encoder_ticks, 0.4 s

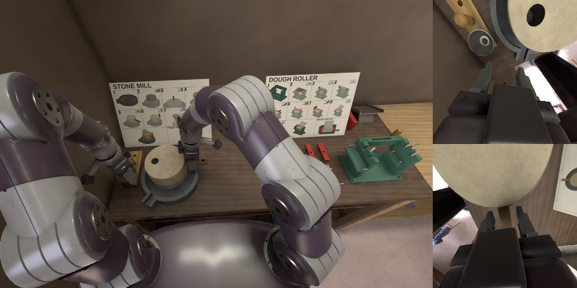R joints -35 30 23 91 6 34 -60, 399 63 139, 0 7 -100, 100 0 0, 50. L joints 20 6 30 117 0 27 -58, 337 289 176, 0 0 -100, -62 -79 0, 54. Torso joints 734. Base. Camera 13 -3 799, 57 -4 -82, -6 -100 0
1651,2388,2314,3084,2116,2432,1364,50,2273,2115,2389,3375,2046,2359,1390,54,734,0,0,2048

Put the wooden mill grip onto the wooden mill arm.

1653,2355,2303,3099,2120,2458,1360,50,2279,2240,2349,3221,2052,2426,1636,50,734,0,0,2048
